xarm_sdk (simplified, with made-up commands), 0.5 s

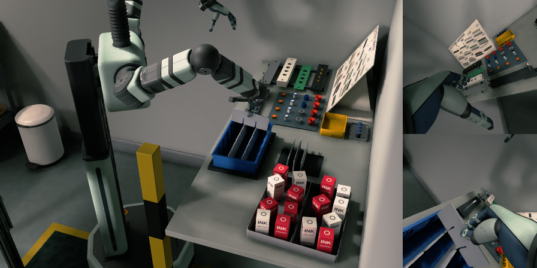R 501 -117 131, -9 12 -99, 33 94 8, 0, tips 12 33 104, 15 44 106, 3 43 104, -11 39 102. L 469 227 344, 0 0 -100, -100 0 0, 81, tips 13 10 103, 18 -89 104, 3 -89 105, -11 -90 102. Base. Camera 114 -1518 1076, 11 80 -58, 99 -16 -3
right.set_servo_cartesian([501.3, -116.8, 130.7, 175.2, -7.1, 161.1])
right.set_gripper_position(0)
right.move_thumb(12.3, 33.2, 103.8)
right.move_index(15.3, 44.4, 105.6)
right.move_middle(3.4, 42.7, 104.4)
right.move_ring(-10.6, 39.3, 101.9)
left.set_servo_cartesian([469.2, 227.1, 344.3, 179.9, 0.0, -90.0])
left.set_gripper_position(850)
left.move_thumb(12.6, 10.3, 103.3)
left.move_index(17.7, -89.0, 104.3)
left.move_middle(3.4, -89.5, 105.3)
left.move_ring(-10.6, -90.1, 102.1)
base.move(0.0, 0.0, 0.0)

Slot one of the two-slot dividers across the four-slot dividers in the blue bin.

right.set_servo_cartesian([501.7, -117.7, 118.3, 175.2, -6.8, 161.2])
right.set_gripper_position(2)
right.move_thumb(11.7, 48.6, 97.2)
right.move_index(16.2, 32.9, 100.6)
right.move_middle(3.6, 40.4, 102.8)
right.move_ring(-9.9, 37.4, 101.1)
left.set_servo_cartesian([468.6, 227.1, 344.5, 179.9, 0.1, -90.0])
base.move(-0.1, 0.1, 0.0)
